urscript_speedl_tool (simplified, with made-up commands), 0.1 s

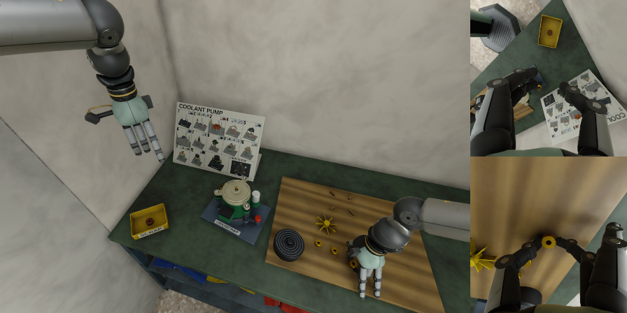R 395 746 236, 0 100 0, 12 0 -99, 20, tips 0 -19 145, 23 92 138, 0 18 146, -23 90 139. L -260 393 447, 0 100 0, -51 0 86, 35, tips 0 27 145, 23 -26 146, 0 -26 146, -23 -103 129. Base. Head -1 45. Camera 1618, 0 71 70, 100 0 0

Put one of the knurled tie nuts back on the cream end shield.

right: speedl(in_tool([-0.002, -0.010, -0.059, 0.00, 0.00, 0.00]), a=5)
right: rq_move(245)
right: set_thumb([0.000, 0.000, 0.000])
right: set_index([0.000, -0.010, 0.003])
right: set_middle([0.000, 0.000, 0.000])
right: set_ring([0.000, -0.008, 0.010])
left: speedl(in_tool([0.000, 0.000, 0.000, 0.00, 0.00, 0.00]), a=5)
left: rq_move(184)
left: set_thumb([0.000, 0.000, 0.000])
left: set_index([0.000, 0.000, 0.000])
left: set_middle([0.000, 0.000, 0.000])
left: set_ring([0.000, 0.000, 0.000])
set_base([0.000, 0.000, 0.00])
set_head([0.00, 0.00])
